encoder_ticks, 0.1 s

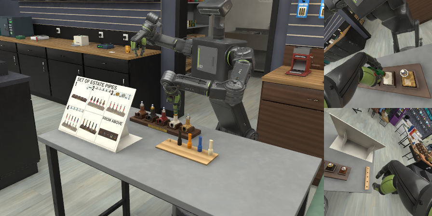R joints 110 73 -70 128 -92 96 -126, 382 -277 352, 0 0 -100, 100 0 0, 6, tips 15 32 124, 15 62 125, 7 44 74, -10 40 66, -21 39 59. L joints 68 36 -71 95 113 -90 -78, 380 91 118, -5 -3 -100, 72 69 -6, 11, tips 15 -34 124, 24 -58 125, 6 -60 125, -10 -43 56, -22 -42 51. Torso joints 471. Base. Camera 1250 1250 642, -53 -78 -34, -83 56 1
3296,2873,1251,3503,1001,3140,618,6,15,32,124,15,62,125,7,44,74,-10,40,66,-21,39,59,2825,2453,1242,3130,3332,1021,1159,11,15,-34,124,24,-58,125,6,-60,125,-10,-43,56,-22,-42,51,471,0,0,2048

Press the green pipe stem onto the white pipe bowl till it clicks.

3296,2873,1251,3503,1001,3140,618,6,15,31,124,15,62,126,7,44,74,-10,40,66,-21,40,59,2821,2452,1241,3128,3328,1023,1155,0,16,-48,119,22,-50,122,6,-52,122,-10,-43,56,-22,-42,51,471,0,0,2048
